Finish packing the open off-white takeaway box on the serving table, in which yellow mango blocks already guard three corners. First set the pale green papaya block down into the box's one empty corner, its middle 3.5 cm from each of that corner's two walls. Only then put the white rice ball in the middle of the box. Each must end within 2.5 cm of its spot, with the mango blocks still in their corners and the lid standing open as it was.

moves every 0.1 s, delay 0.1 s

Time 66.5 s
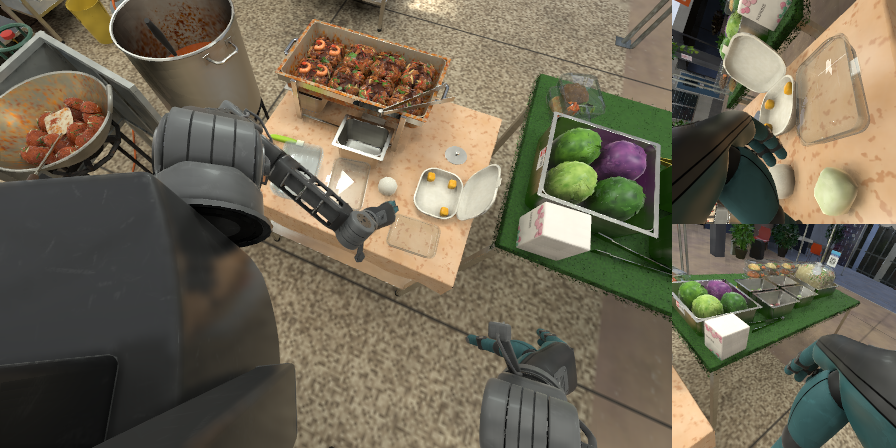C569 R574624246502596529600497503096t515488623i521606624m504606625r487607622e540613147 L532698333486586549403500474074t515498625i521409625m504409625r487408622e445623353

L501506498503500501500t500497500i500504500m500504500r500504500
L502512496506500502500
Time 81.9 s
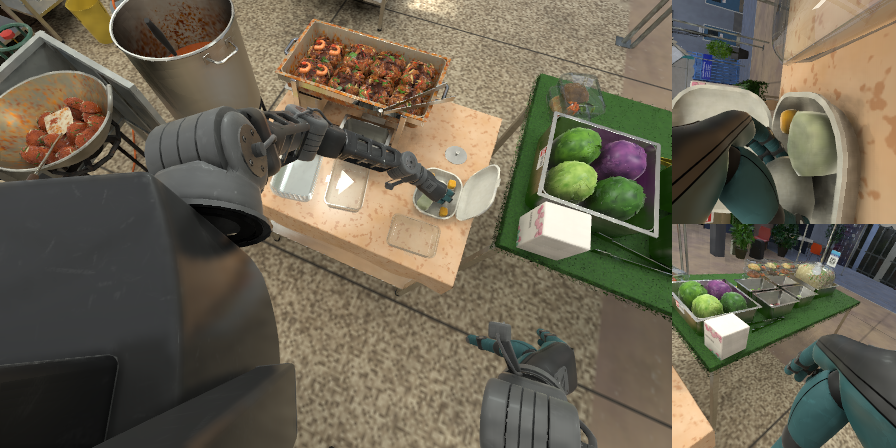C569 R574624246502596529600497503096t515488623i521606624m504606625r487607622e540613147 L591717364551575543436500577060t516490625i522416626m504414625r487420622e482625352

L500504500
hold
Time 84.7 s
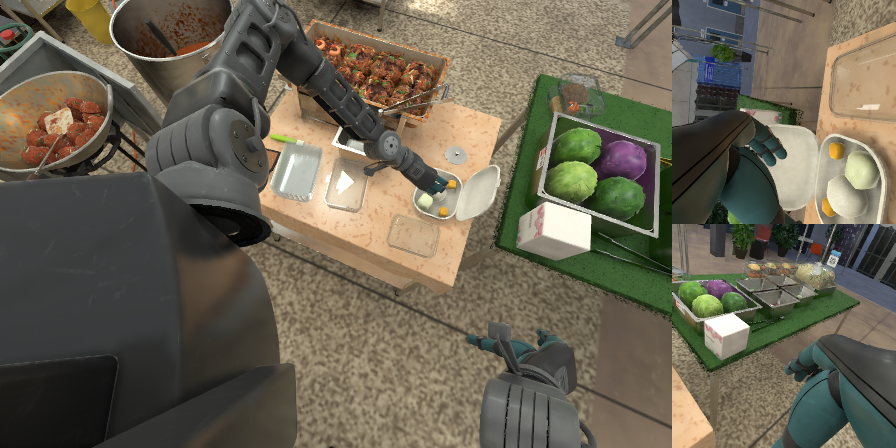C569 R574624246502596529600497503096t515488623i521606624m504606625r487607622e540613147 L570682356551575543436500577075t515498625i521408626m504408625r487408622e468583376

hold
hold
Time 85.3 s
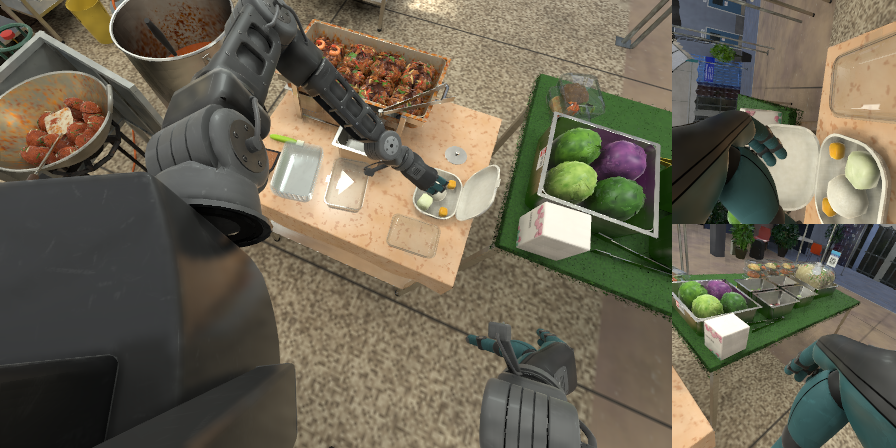C569 R574624246503596529600497503096t515488623i521606624m504606625r487607622e540613147 L570682356551575543436500577075t515498625i521408626m504408625r487408622e468583376

done
